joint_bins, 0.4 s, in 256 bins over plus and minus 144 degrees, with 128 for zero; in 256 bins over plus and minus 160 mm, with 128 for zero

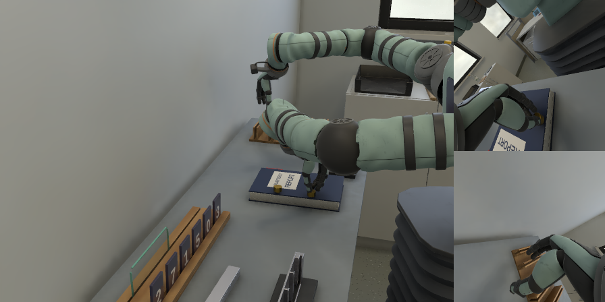R joints 51 89 -39 107 102 -126 148, 465 -486 155, 0 0 -100, 26 -97 1, 55, tips 12 5 105, 18 73 106, 3 73 106. L joints 90 10 -78 70 143 -85 -52, 362 -145 50, 1 0 -100, 84 55 1, 6, tips 13 -29 105, 18 -50 106, 3 -46 104. Torso joints 238. Base. Camera 535 1004 571, 2 -93 -35, -100 -3 1

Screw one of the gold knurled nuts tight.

128 128 128 129 128 128 128 173 128 128 128 128 128 128 128 128 128 130 125 129 123 134 117 123 32 128 127 127 128 128 128 129 126 129 128 128 128 128
